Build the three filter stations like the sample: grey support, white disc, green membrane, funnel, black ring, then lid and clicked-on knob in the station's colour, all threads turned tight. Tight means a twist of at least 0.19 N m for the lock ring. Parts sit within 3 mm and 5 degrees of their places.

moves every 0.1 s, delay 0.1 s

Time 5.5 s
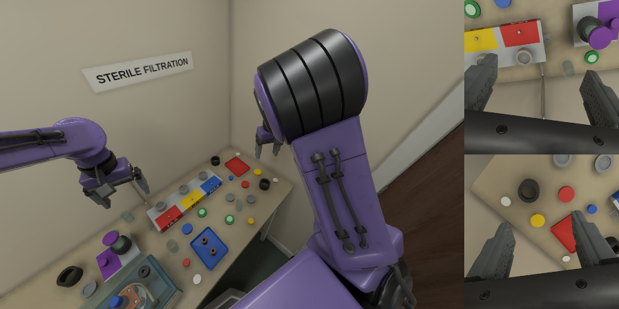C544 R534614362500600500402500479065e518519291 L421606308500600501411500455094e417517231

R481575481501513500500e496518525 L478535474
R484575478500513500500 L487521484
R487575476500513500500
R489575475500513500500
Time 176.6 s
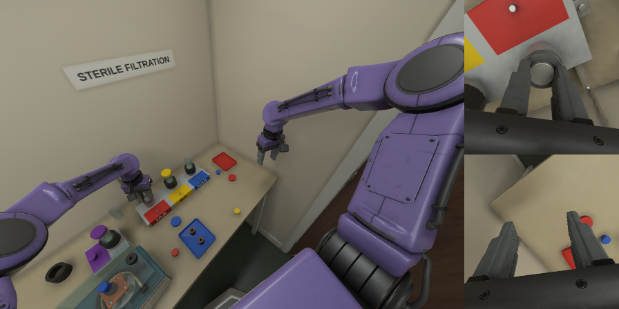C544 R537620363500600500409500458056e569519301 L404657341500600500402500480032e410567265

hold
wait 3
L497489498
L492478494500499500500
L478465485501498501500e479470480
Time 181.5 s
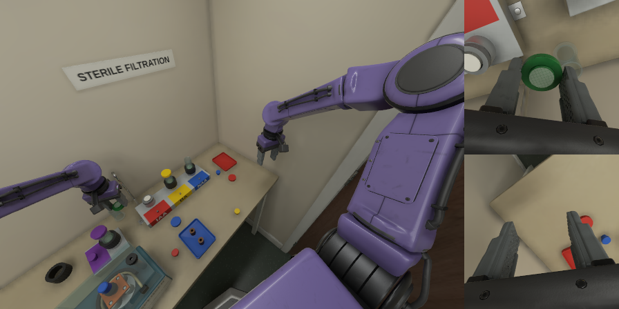C544 R537620363500600500409500458056e569519301 L387647328497600506405500467044e396552250

L552492535
L539493527
L524496516
L512498508
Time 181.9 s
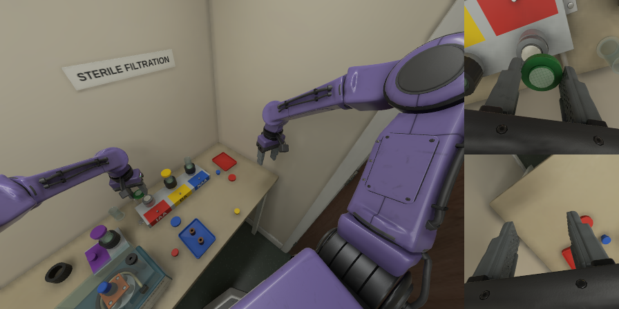C544 R537620363500600500409500458056e569519301 L402644339497600506405500467044e406554258

hold
hold
hold
hold
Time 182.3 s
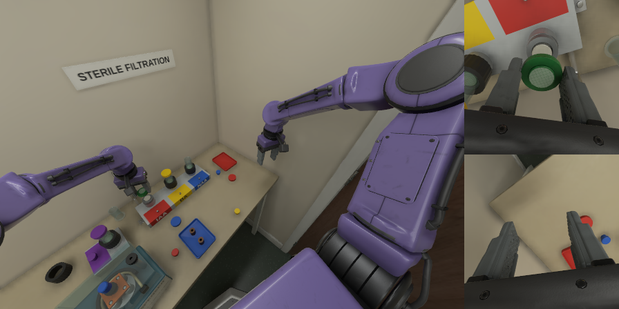C544 R537620363500600500409500458056e569519301 L404644340498600507405500467044e408555260

L500511500
L500521500
L500529500
L499530500
L499525500
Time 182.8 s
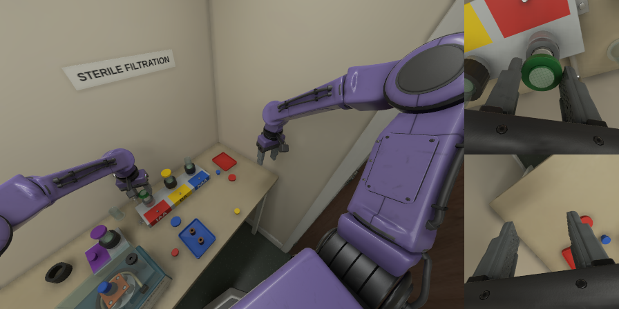C544 R537620363500600500409500458056e569519301 L404649340498600506405500467044e408558261

L500519499
L500512500
L500507500
L500503500
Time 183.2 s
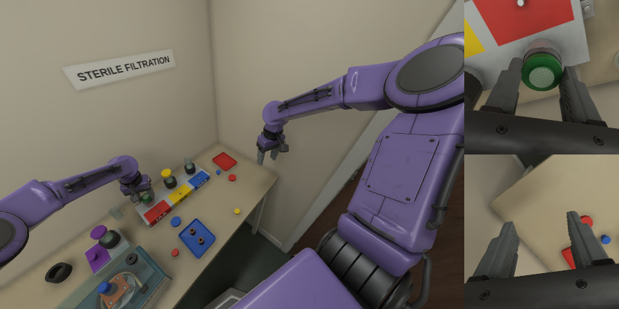C544 R537620363500600500409500458056e569519301 L404656340498600507405500467044e409561262

hold
hold
hold
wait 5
L500500499500500500513
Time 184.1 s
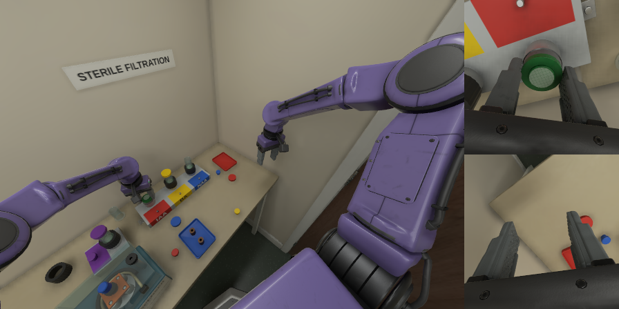C544 R537620363500600500409500458056e569519301 L404657340498600507405500467044e409562263

hold
hold
hold
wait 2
L499489500
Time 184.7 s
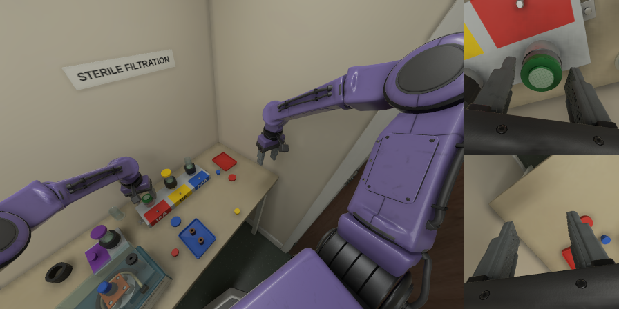C544 R537620363500600500409500458056e569519301 L404657340498600507405500467057e409562263

L496477498500498500500
L484464494501493500500
L471459488501486501500e486472481
L458461483502480501500
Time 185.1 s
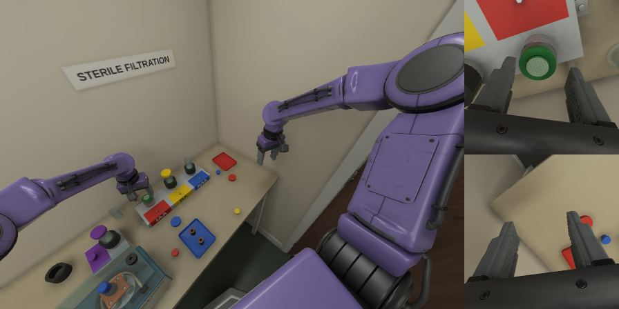C544 R537620363500600500409499458056e569519301 L402650339497600507407500464057e408558261

L450469480502477501500
L446483478502476501500
L446499478501475501500
L449520479501476501500
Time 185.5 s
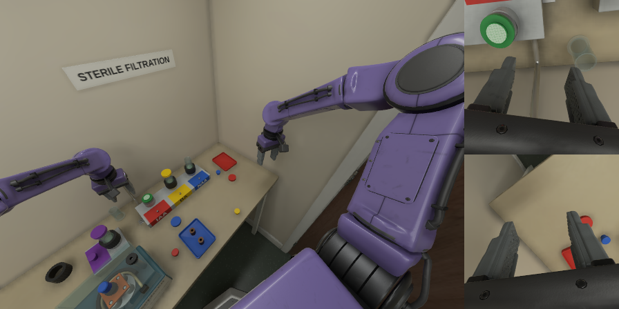C544 R537620363500600500409500458056e569519301 L387641334494599508418500443057e403551255

L454536482501478502500
L465542486501484501500
L477537491501490501500
L489524495
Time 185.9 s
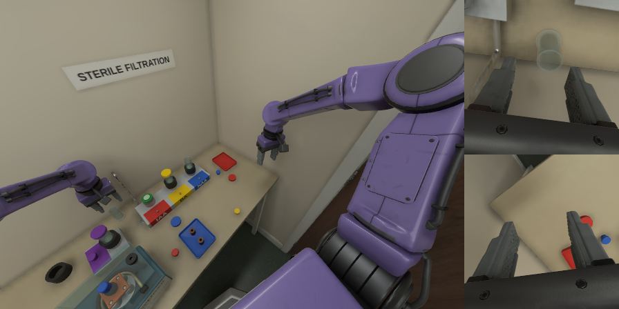C544 R537620363500600500409500458056e569519301 L375649329492599508431500427057e399554253

hold
hold
L500501500
hold
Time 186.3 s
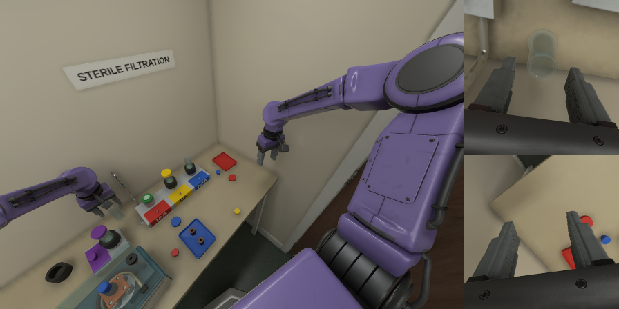C544 R537620363500600500409500458056e569519301 L372655327491599508434500425057e398558254

hold
L498513501
L497524502
L498530502
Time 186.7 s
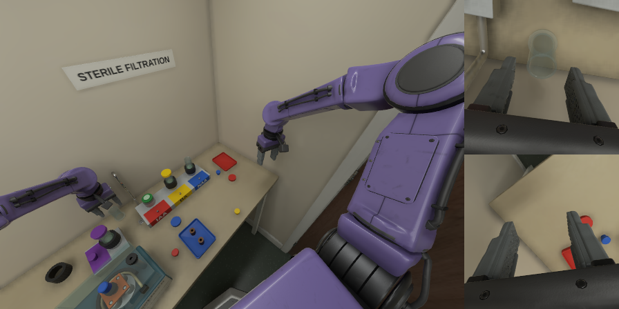C544 R537620363500600500409500458056e569519301 L371657328491599508434500425057e398558254

L498527501
L499517500e498514503
Le497507499
hold
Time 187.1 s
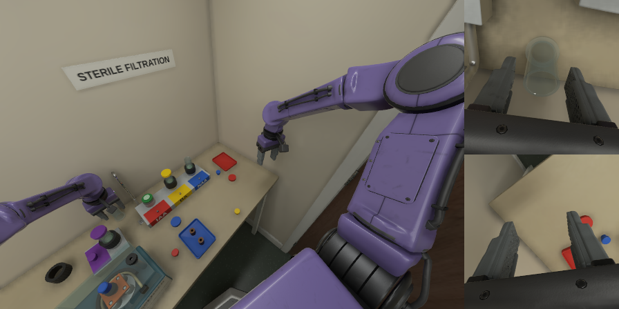C544 R537620363500600500409500458056e569519301 L371664328491599508434500425057e398565256

L500500500500500500474
hold
hold
hold
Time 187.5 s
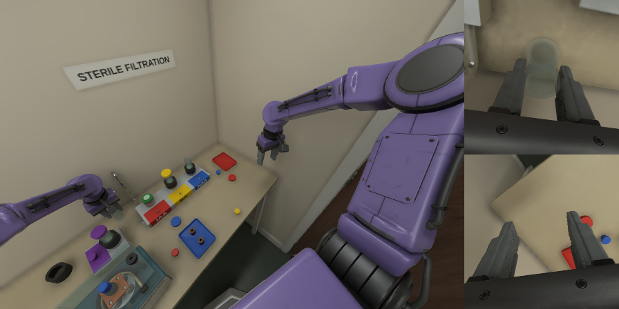C544 R537620363500600500409500458056e569519301 L371665328491599508434500425035e397566256

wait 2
L504484501500501500500
L509466503500502500500
L517445506500503500500
L525436509500505500500
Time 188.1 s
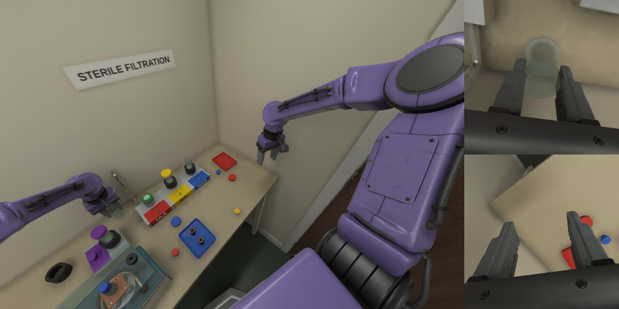C544 R537620363500600500409500458056e570519301 L372661328491599508434500425035e398563255

L538439514500508500500
L550448518500511500500
L561459523500514500500e523477506
L565467525499515500500e525484509
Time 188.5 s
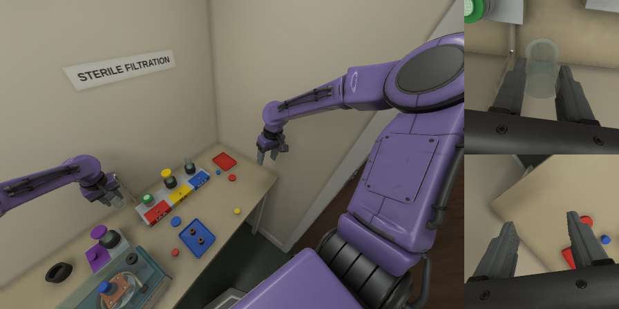C544 R537620363500600500409500458056e569519301 L381643332491599509429500430035e402551254

L559474522500514500500e522490510
L548481517500511500500e519493509
L531488511500507500500
hold
